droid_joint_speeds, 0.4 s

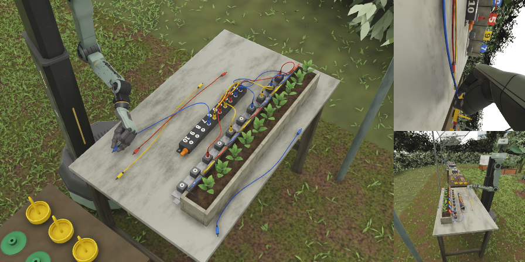R joints 90 -15 114 -42 -44 -24, -57 -456 845, -82 -29 -50, 32 -95 3, 0, tips 19 43 148, 21 71 150, 8 53 78, -14 51 70. Torso joints 642. Base. Camera -380 -1541 2270, 36 52 -77, 83 -56 0

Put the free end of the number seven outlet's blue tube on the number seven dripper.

[0.00, 0.00, 0.02, 0.01, -0.01, -0.02, 1.00, 0.002, 0.003, 0.000, 0.000, 0.000, 0.000, 0.000, 0.000, 0.002, 0.000, -0.001, 0.003, 0.000, 0.000, 0.000, 0.000]
